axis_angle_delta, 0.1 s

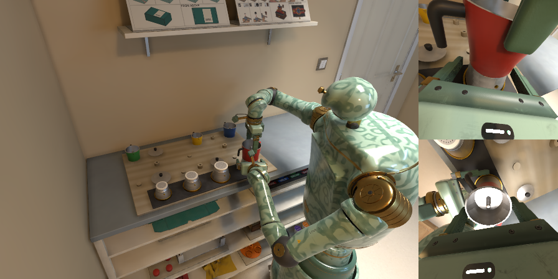R 384 -223 1018, 0 1 -100, 21 -98 -1, 93. L 383 -218 924, 9 -94 -32, -100 -10 0, 107. Base. Camera 500 725 1637, 7 -84 -53, -100 -9 0

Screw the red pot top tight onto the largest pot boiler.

right position: 0.0 0.0 0.0; rotation: -0.99 -0.14 0.00 0.4; gripper: 8.3
left position: 0.0 0.0 0.0; gripper: 7.0
